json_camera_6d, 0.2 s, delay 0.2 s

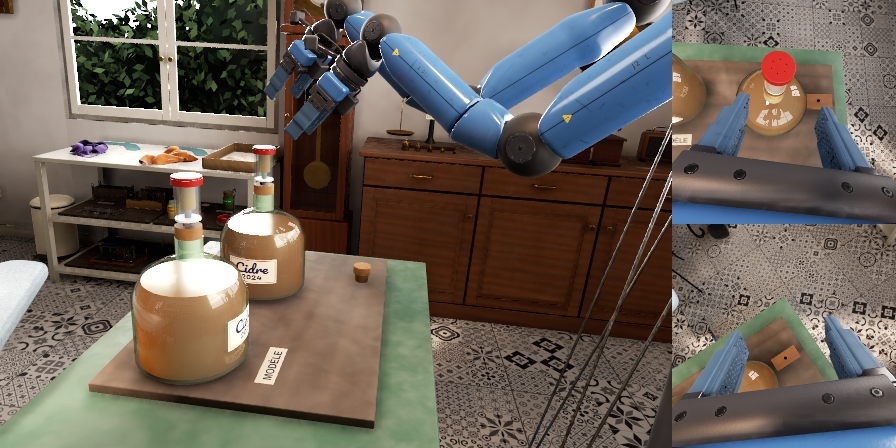R -116 -299 1131, -59 59 56, 53 -24 81, 80. L -67 -184 966, -66 64 41, 29 -29 91, 69. Base. Camera 483, 5 -95 -31
{"right": {"position": [-0.116, -0.299, 1.131], "rotation": [-0.614, -0.771, 0.172, 0.529, -0.240, 0.814], "gripper": 0.080}, "left": {"position": [-0.067, -0.184, 0.966], "rotation": [-0.697, -0.717, -0.003, 0.290, -0.285, 0.913], "gripper": 0.069}, "base": [0.000, 0.000, 0.000]}

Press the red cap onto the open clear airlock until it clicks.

{"right": {"position": [-0.117, -0.298, 1.131], "rotation": [-0.614, -0.771, 0.172, 0.529, -0.240, 0.814], "gripper": 0.080}, "left": {"position": [-0.012, -0.172, 0.966], "rotation": [-0.698, -0.716, 0.001, 0.291, -0.284, 0.914], "gripper": 0.085}, "base": [0.000, 0.000, 0.000]}
